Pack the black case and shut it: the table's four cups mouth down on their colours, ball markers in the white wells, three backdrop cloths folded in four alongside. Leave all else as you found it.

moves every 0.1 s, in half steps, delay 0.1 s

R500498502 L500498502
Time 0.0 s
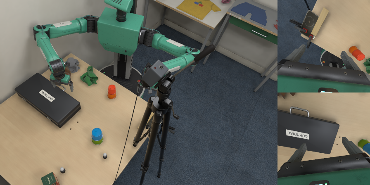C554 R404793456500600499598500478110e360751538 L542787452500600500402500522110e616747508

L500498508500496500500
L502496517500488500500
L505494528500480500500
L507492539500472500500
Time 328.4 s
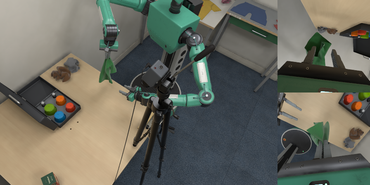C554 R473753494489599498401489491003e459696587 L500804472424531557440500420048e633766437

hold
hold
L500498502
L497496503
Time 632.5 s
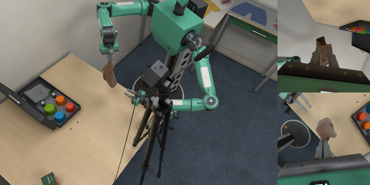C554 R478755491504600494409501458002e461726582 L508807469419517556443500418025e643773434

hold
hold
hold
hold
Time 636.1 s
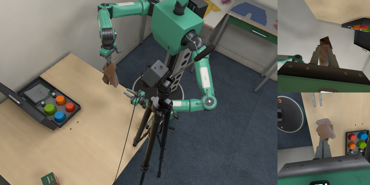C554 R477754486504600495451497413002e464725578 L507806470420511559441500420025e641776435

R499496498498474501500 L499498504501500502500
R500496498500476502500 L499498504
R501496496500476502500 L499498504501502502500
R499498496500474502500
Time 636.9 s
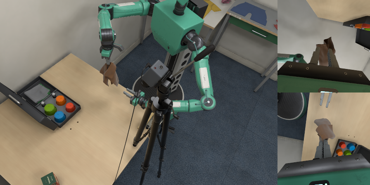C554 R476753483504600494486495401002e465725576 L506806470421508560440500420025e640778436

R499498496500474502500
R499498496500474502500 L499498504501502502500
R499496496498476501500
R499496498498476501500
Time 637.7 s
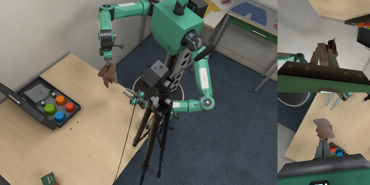C554 R475753480503600494523494403002e467724573 L506807471421504562438500421025e640781437

R499496498498476500500 L499498506501500502500
R499498498500476502500 L499498506501500502500
R499498498500474502500 L499498506501502502500
R499496496500474502500
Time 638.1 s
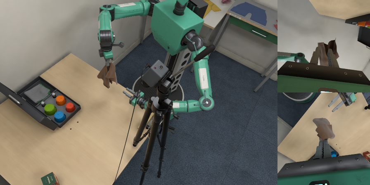C554 R475753479504600495540494408002e468724572 L505806472422502562438500422025e639782438

R499496496498474501500 L499498504501500502500
R500496498498476501500 L499498504501500502500
R500498500498480501500 L501498504
R500498500500486502500
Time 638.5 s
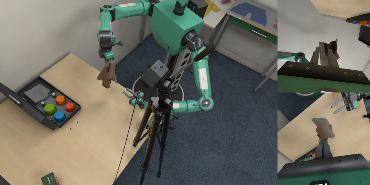C554 R475752478504600494555493417002e468723571 L505807472422501562438500422025e639783438

R500498500500492500500
hold
hold
L499498504
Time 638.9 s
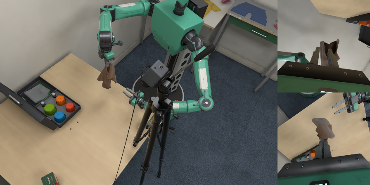C554 R475752477504600494558493419002e469723570 L505806472422501562438500422025e639783438

hold
hold
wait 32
L496498507504504501500
L489496512507506504500
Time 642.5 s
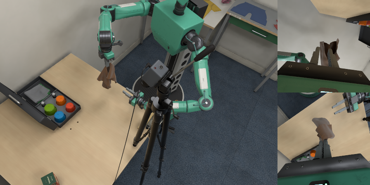C554 R475752477504600494558493419002e469723570 L505807472423500563437500423025e638783438

L482496516511508505500
L477496519513510505500
L474496520514512503500
L474496520514512503500
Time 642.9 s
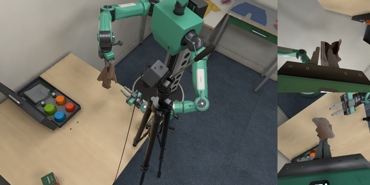C554 R475752477504600494558493419002e469723570 L500806475427492568431505427025e631788440

L474496520513512505500
L475496518515510506500
L475496518515510506500
L477498519513510505500
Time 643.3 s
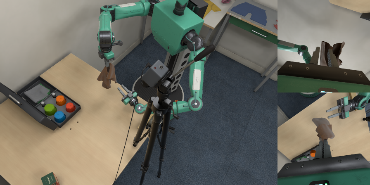C554 R475752477504600494558493419002e469723570 L495806479434481573425510434025e622794443

L479496517512508503500
L484496513508506502500
L492496508504504501500
L499498504
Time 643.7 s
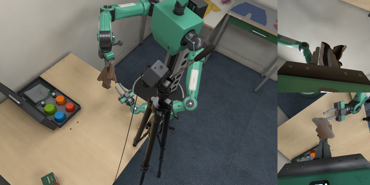C554 R475752477504600494558493419002e469723570 L491805481438476574422512439025e617796445

hold
hold
L498498508
L493498511
L490496514
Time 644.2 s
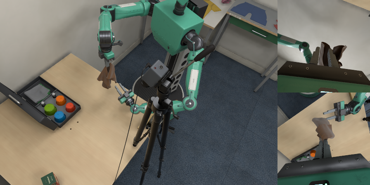C554 R475752477504600494558493419002e469723570 L491805482438476574422512439025e616796446

L488496516
L487496517e484500500
L487496517500498500497e484500500
L487496517
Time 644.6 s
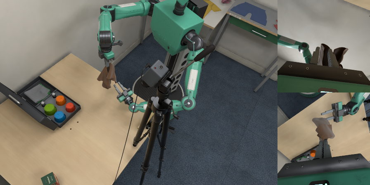C554 R475753477504600494558493419002e469723570 L489805484438476574422512439025e614797446

L489494518
L490496516
L493496513
hold
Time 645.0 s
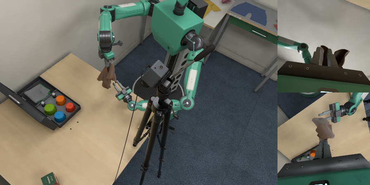C554 R475752477504600494558493419002e469723570 L486805487437475574422513438022e612797447

hold
hold
hold
L500498502500500500478
hold
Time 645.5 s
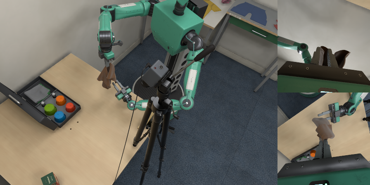C554 R475752477504600494558493419002e469723570 L486805488437475574422513438021e612797447

hold
hold
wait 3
R498502510498506500500 L504494501494500499500
R496506517499512498500 L507490498489500495500
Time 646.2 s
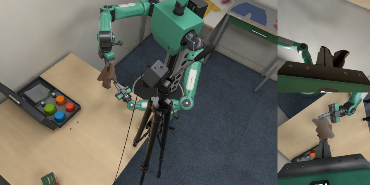C554 R474753477504600494556493418002e468724571 L486804488437476574422512438002e612797446

R491512527497520495500 L508486494484500492500
R488516530498526493500 L510482494480500489500
R486516532498528493500 L511480490478498488500
R488516530496528493500 L511480490478498488500
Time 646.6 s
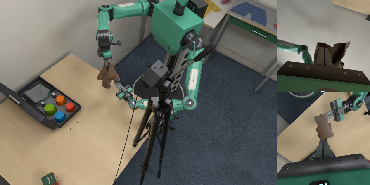C554 R472756483507599491541489409002e464727577 L488801486435491576424509436002e615788440

R490516531496528493500 L511480490480500489500
R488516532498528493500 L511478490478500488500
R488516530497528495500 L511480490478500488500
R488518530495528495500 L513480491478500488500
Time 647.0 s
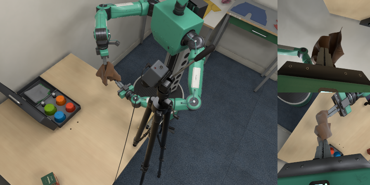C554 R470760488509599487521486403002e459731585 L490797483435508575425506434002e618777434

R490518531496528493500 L513480491478500488500
R490518531496528493500 L511480488478498488500
R493520527496528491500 L511480490478498488500
R496520524495526488500 L510478492480500489500
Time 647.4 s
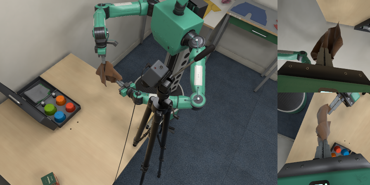C554 R467764494511598482501482402002e456736593 L492794480436525572426502433002e620765430

R500520523493524486500 L511476490480500489500e491434485
R501520521493524486500 L511474490479500486500e495430486
R503520519493524486500 L511470490479500484500
R504520517494524484500 L512468493481502485500
